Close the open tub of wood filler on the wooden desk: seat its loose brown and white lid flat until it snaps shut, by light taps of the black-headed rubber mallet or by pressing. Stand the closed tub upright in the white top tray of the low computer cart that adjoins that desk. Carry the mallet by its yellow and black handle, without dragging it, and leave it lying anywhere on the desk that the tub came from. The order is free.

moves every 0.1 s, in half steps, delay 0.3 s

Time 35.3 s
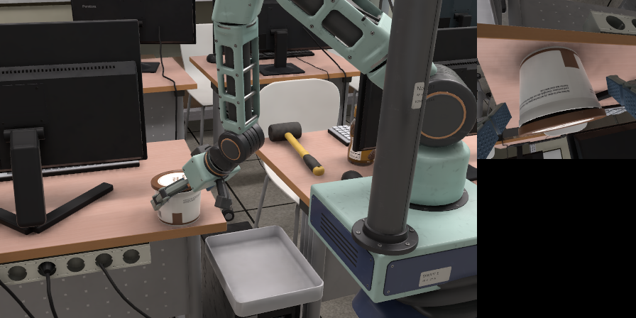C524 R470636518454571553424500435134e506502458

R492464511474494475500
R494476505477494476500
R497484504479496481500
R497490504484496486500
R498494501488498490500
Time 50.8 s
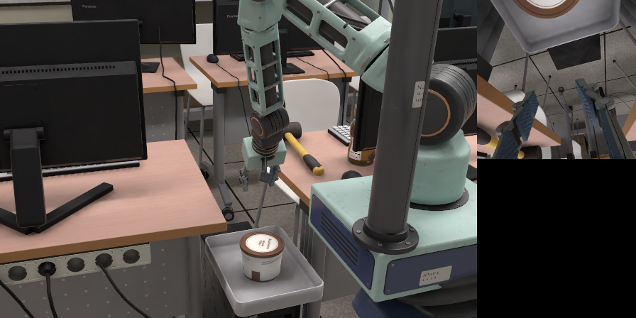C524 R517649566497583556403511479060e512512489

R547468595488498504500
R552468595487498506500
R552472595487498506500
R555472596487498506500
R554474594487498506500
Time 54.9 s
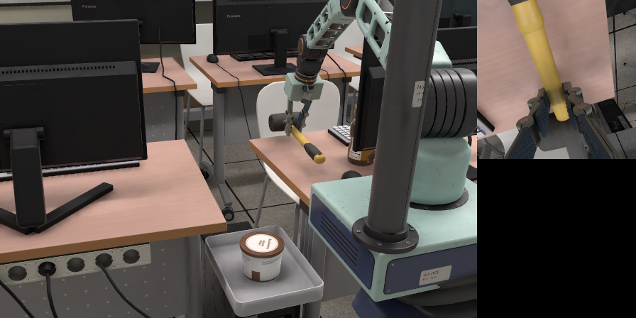C524 R546636625491595530403499475022e566526528

R468498485
R443498470
R421498459
R410498454500498500500
R406498451
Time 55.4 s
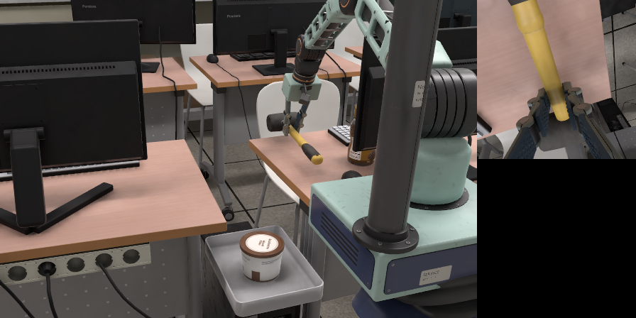C524 R543636624490595531403498475022e564525527

R406498451
R407496453501498502500
R406498451
R407498453
R404498452500498500500
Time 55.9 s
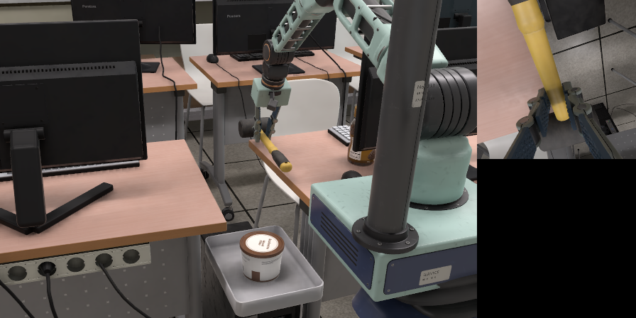C524 R520636612491595530403499475022e550520521

R405498454
R408500454
R405500454503498501500
R403498454
R403498454501498502500
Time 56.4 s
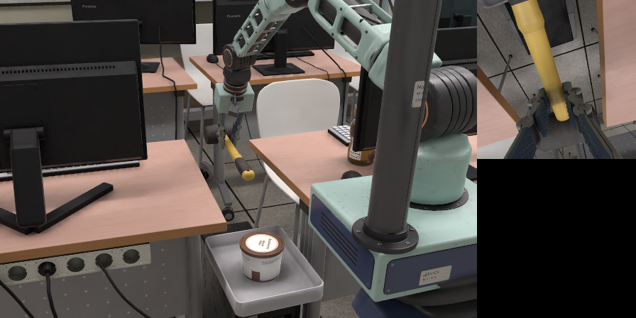C524 R496637601490595530404499474022e534520514

R411504457
R423514462501498502500
R440520474
R466524486
R486524494
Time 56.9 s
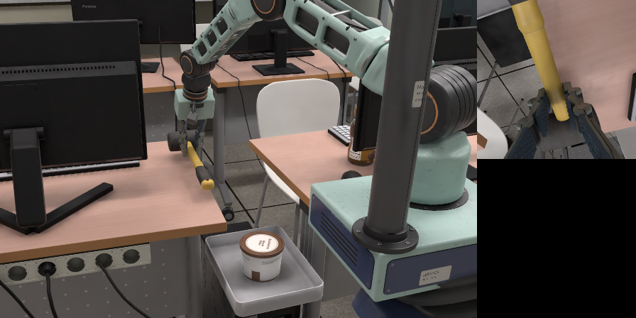C524 R468638588490595530404499473022e519524506

R496520497
R499512498
R500508500
hold
hold
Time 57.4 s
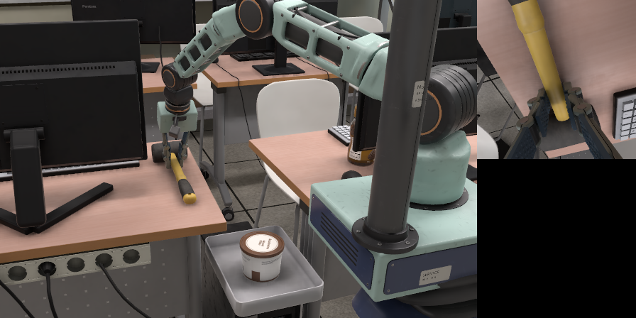C524 R459644584489595530404498472022e514532504

R500510500500500500530
hold
hold
hold
hold
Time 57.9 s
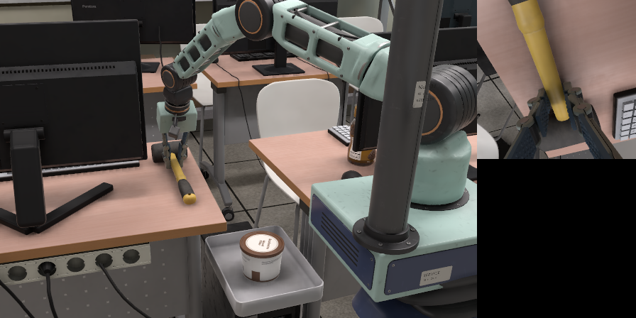C524 R459645584490595531404499472024e513532504

hold
R502488495
R505464488
R513434480
R523414475
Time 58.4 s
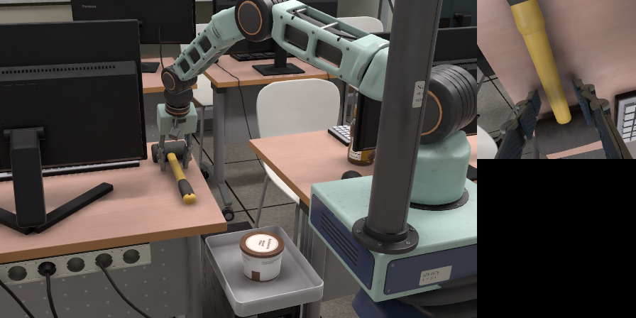C524 R459646584490595530404499472052e513533504

R533406477
R539412480
R538430486
R526452489
R515474495
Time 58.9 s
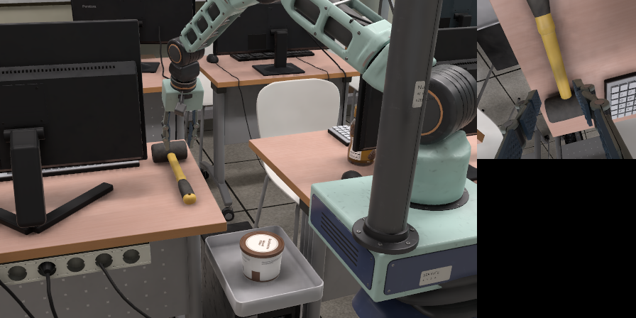C524 R465625579489594531404498472052e518515499

R505490497
hold
hold
hold
hold
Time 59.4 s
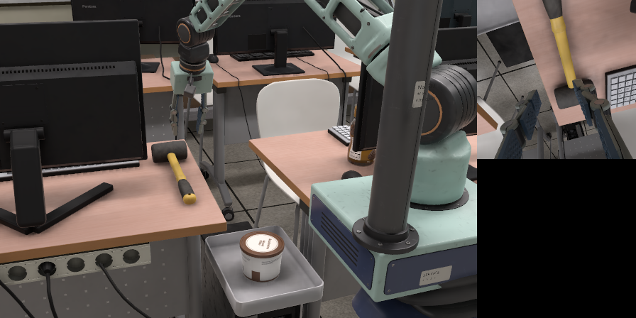C524 R470616576489595531404498472052e523504495

hold
hold
hold
hold
hold
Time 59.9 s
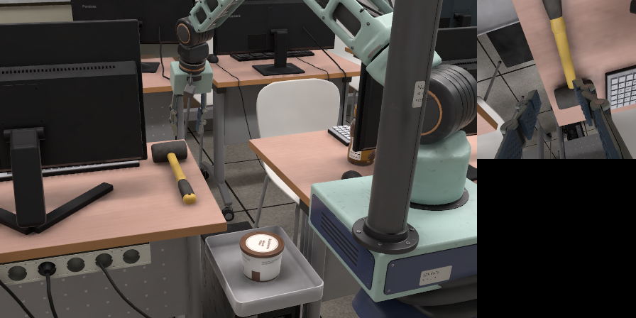C524 R470616576490595531404498472052e523504495

hold
hold
hold
hold
hold
